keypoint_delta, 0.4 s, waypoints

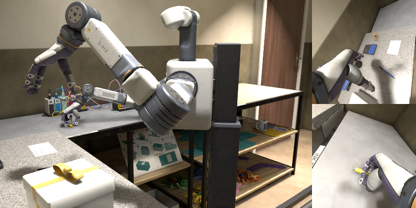R -457 463 1488, 10 95 -30, -95 0 -32, 0, tips 18 36 105, 20 53 107, 7 44 70, -10 40 63, -21 39 56. L -290 143 818, 0 100 0, 99 0 -11, 96, tips 15 12 123, 21 -106 124, 4 -106 125, -13 -107 122, -28 -104 102. Base. Camera 458, 0 22 98, 100 0 0

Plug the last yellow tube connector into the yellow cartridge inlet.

R499494501502500498502500498t500503499i499496498m500500496r500500496l500500497 L499501500 B500500500
